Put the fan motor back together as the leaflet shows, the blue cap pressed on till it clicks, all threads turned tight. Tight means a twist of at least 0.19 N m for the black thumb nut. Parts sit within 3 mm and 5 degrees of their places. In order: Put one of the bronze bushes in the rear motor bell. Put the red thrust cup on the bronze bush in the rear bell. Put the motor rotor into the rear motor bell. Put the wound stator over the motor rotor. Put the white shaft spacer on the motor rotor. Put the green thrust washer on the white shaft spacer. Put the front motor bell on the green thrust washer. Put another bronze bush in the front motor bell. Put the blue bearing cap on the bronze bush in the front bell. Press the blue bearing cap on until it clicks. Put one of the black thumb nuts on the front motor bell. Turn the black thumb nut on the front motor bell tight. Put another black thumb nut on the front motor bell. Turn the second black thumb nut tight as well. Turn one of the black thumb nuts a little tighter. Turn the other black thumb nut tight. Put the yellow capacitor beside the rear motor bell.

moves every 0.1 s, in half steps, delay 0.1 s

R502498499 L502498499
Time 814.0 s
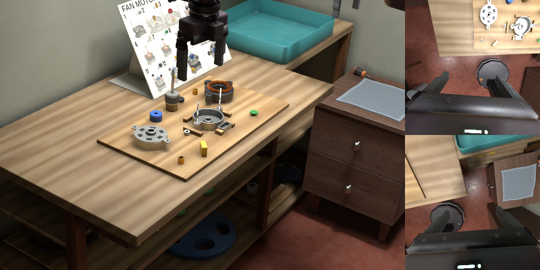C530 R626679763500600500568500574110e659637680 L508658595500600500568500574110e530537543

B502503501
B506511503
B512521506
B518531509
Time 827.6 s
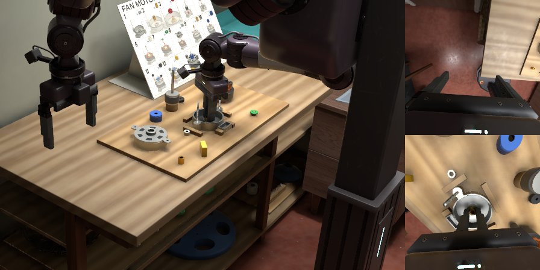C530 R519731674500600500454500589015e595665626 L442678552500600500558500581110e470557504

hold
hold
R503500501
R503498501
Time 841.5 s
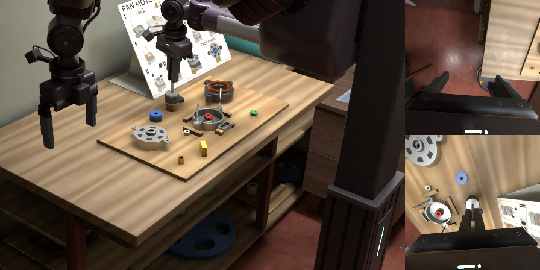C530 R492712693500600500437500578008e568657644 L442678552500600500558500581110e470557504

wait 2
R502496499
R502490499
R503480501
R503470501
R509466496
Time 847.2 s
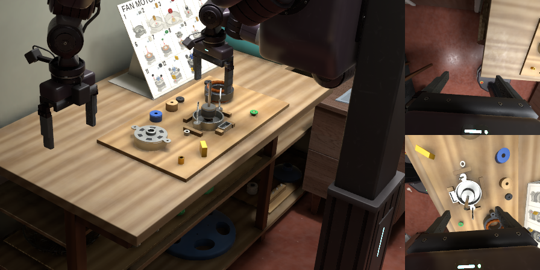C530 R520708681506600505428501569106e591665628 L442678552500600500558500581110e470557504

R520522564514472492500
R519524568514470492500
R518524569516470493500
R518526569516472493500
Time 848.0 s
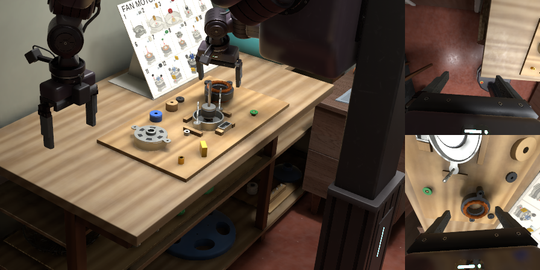C530 R527719710511595531405501532106e600660653 L442678552500600500558500581110e470557504

R507506521506490499500
R504502509
hold
hold
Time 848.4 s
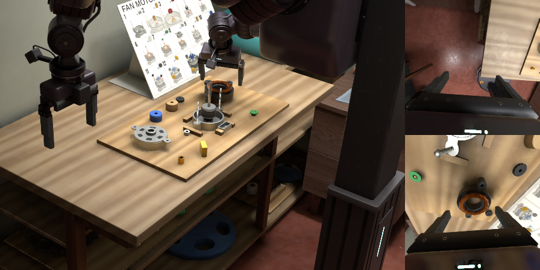C530 R528721715510593536403501524106e603657658 L442678552500600500558500581110e470557504

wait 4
R501500497
hold
hold
hold
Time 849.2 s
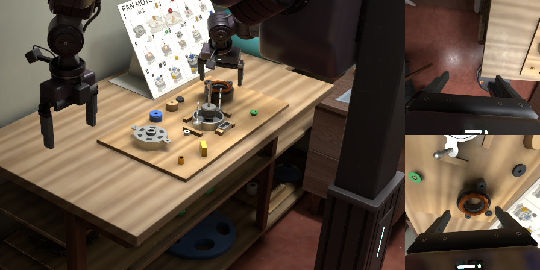C530 R528721715509593536403500524106e603657658 L442678552500600500558500581110e470557504

R497520499
R496540500
R498540501
R500528500
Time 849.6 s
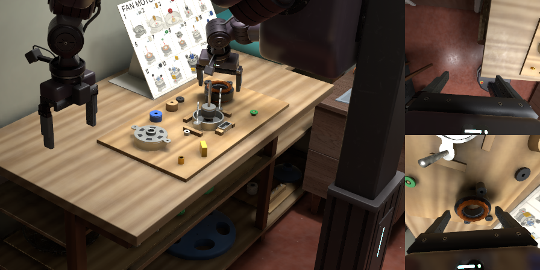C530 R527727715510593536403501525106e602657660 L442678552500600500558500581110e470557504

R502516499
hold
hold
hold
R502498499500500500460
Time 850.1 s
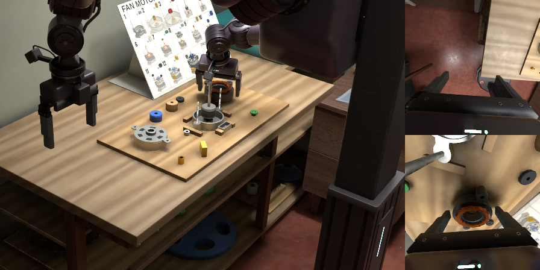C530 R527730715510593536403500525106e601656661 L442678552500600500558500581110e470557504

R502498499500500500460
R502498499500500500460
hold
R502498499500500500460
R502498499500500500490
R502496499500500500490
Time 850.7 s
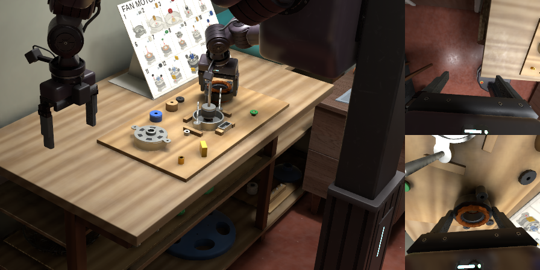C530 R527730715510593536403501525090e601656661 L442678552500600500558500581110e470557504

R502484499500500500490
R502468499
R498438495501500502500
R499414487
R496402477
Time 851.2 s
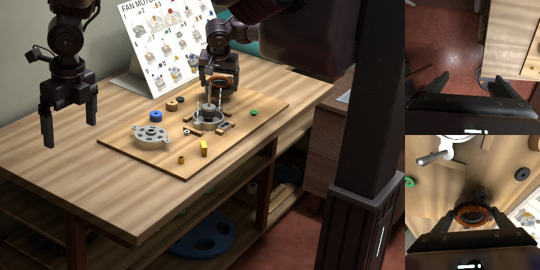C530 R527724715509593536403501524090e602657659 L442678553500600500558500581110e470557504

R495404465500498500500
R490416448
R486430434
R484442420
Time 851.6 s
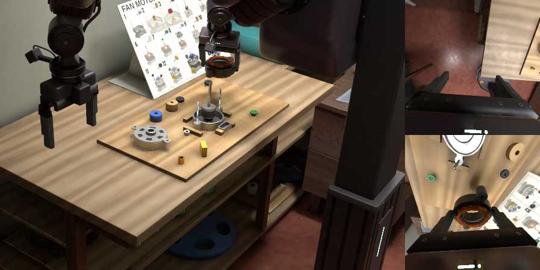C530 R526705707509593535403500523090e600661649 L442678552500600500558500581110e470557504

R483452409e497506475
R482460405e500504480
R483466409e492504482
R486480421e492504486
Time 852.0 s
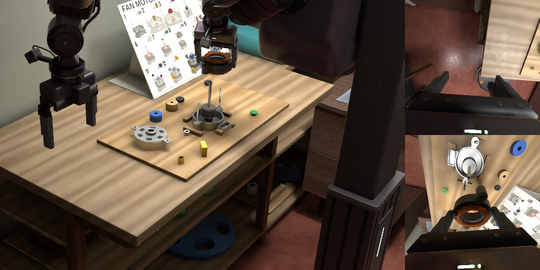C530 R522695689509593536403501524090e600663643 L442678552500600500558500581110e470557504

R488496435500498500500e494502492
R493506459e497502499
R497508479e499500503
R500504491e497500503
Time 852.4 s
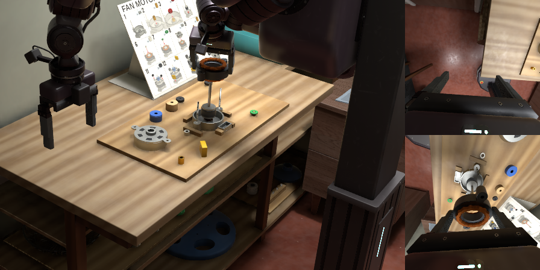C530 R519694675509593536403501523090e599664640 L442678552500600500558500581110e470557504

Re496500502
hold
hold
hold
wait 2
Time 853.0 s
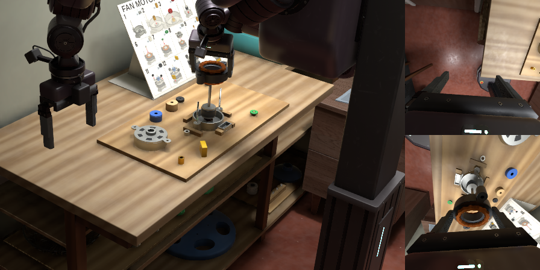C530 R519695674509593535403501523090e600664641 L442678552500600500558500581110e470557504

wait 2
R502514499503500501500
R502532499
R502540499
R502540499
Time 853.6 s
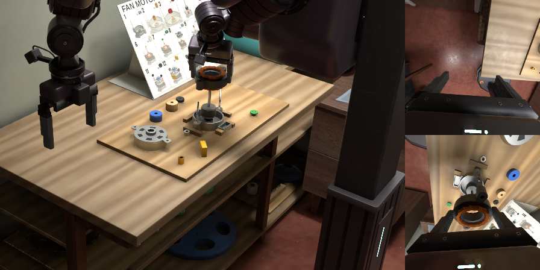C530 R519699674509593536403500523090e601663643 L442678552500600500558500581110e470557504

R502534499
R501526497
R501516497502502499500
R502510499
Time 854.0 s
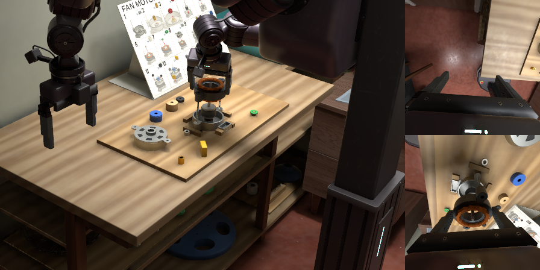C530 R518709674509593536403500523090e602662646 L442678552500600500558500581110e470557504

R502516499
R502524499
R504534500
R504540500
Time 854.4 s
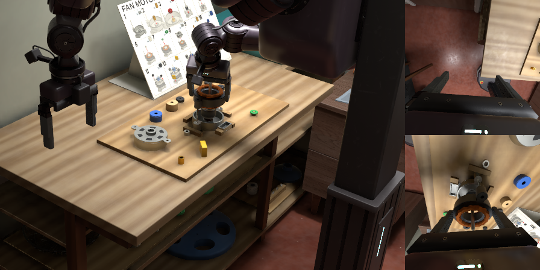C530 R518714674509593537403500524090e602661648 L442678552500600500558500581110e470557504

R504542498
R502538499
R502526499
R502512499
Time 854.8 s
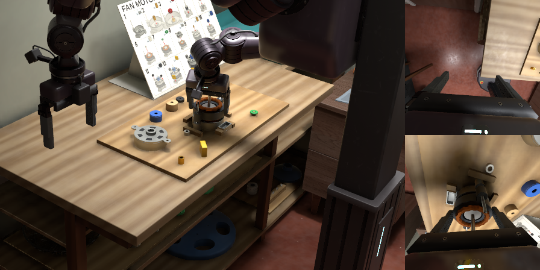C530 R518725674509592537403501524090e602660652 L442678552500600500558500581110e470557504

hold
R504498498
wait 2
R502502499499500503510
hold
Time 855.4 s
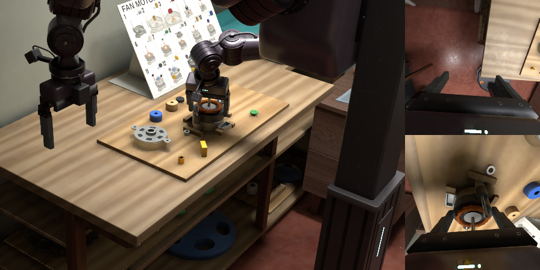C530 R518725674509592537403500524090e601660653 L442678552500600500558500581110e470557504

hold
hold
hold
R504500500500500500500
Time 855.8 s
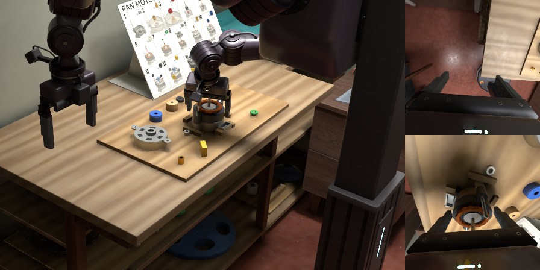C530 R518726674509593536403500523099e601660653 L442678552500600500558500581110e470557504

R504494500
R503484501
R502476499
R502470499
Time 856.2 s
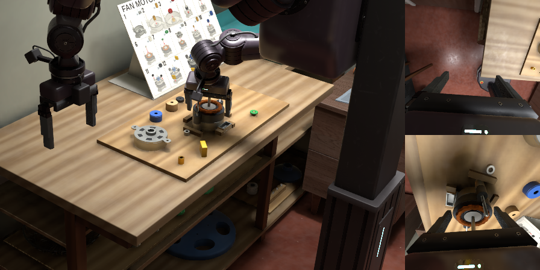C530 R518724674509593537403500523100e602660653 L442678552500600500558500581110e470557504

R502470499
R502476499
R503486501
hold
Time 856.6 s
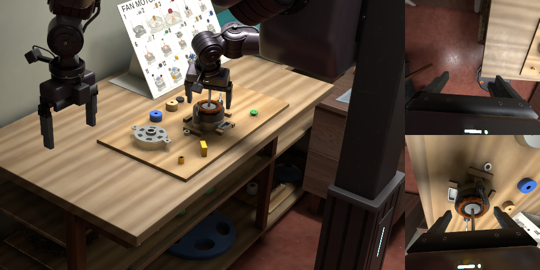C530 R518718673509593536403500523100e602661650 L442678552500600500558500581110e470557504

R503498501
hold
hold
R504486498498502501460
R504474494496506502460
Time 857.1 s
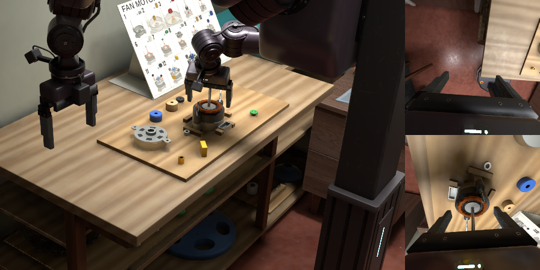C530 R518718674509593536403500524100e602661650 L442678552500600500558500581110e470557504

R504462479495510502460
R503456463491514504500
R496464447488516503500
R483480437488518503460
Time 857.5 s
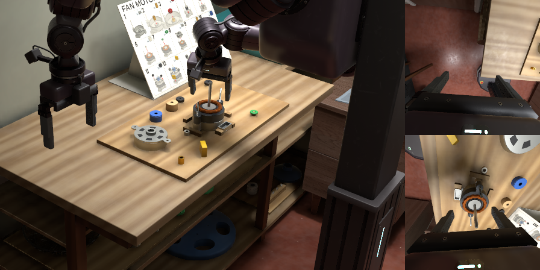C530 R518709668510595530405499532081e602663642 L442678552500600500558500581110e470557504

R464502444486520504460
R449522459487520506470
R450540476489518505500
R458554490489516505500
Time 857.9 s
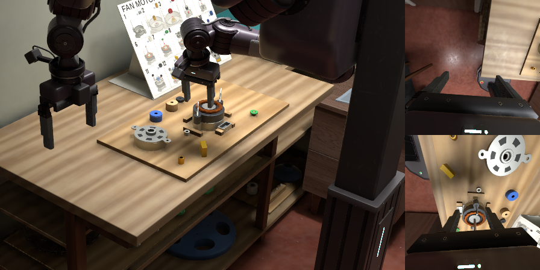C530 R509711656510598519411500546051e594665635 L442678552500600500558500581110e470557504

R474558496490514507500
R490556498493512508500
R499542498495508504500
R502526499497504503500
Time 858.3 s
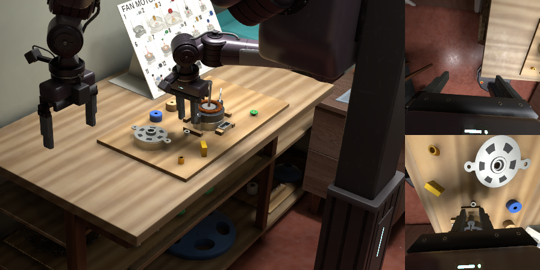C530 R504723655508599512416500554030e588664635 L442678552500600500558500581110e470557504

R500510500499502503500
hold
hold
hold
hold
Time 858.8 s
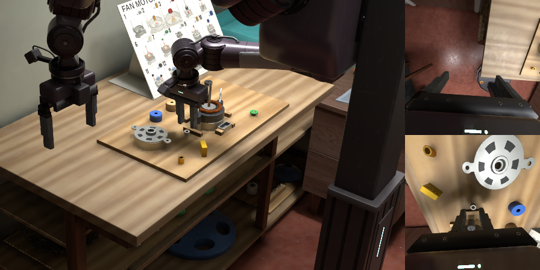C530 R504726655507599511417500556030e588664635 L442678552500600500558500581110e470557504

hold
R503500503
hold
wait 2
R501516502
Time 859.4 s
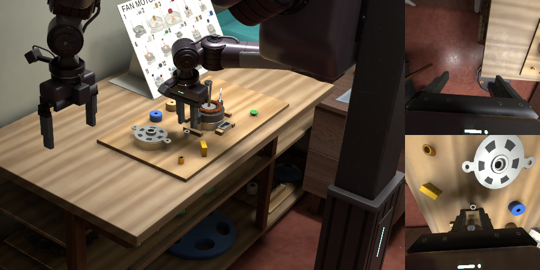C530 R504726656507599511417500556030e588664635 L442678552500600500558500581110e470557504

R499532503
R501530502
R503522501
R503512501
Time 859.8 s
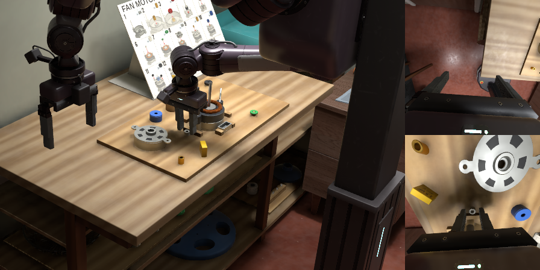C530 R503732656508599511417500556030e587664637 L442678552500600500558500581110e470557504

hold
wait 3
R502498499500500500482
hold
hold
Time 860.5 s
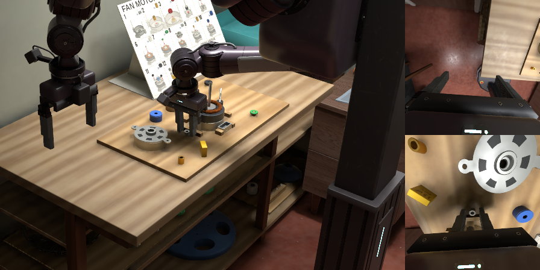C530 R503733656508599511417500556030e587664637 L442678552500600500558500581110e470557504

hold
hold
hold
R503490501
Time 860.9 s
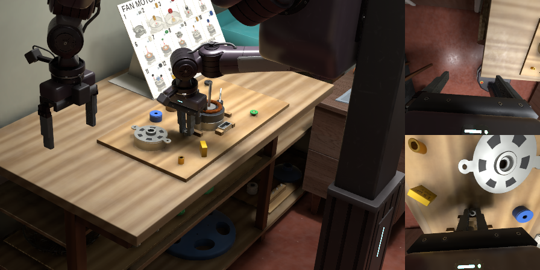C530 R503733656508599511417500556015e587664637 L442678552500600500558500581110e470557504

R503476501
R505454502
R506428504
R511412510
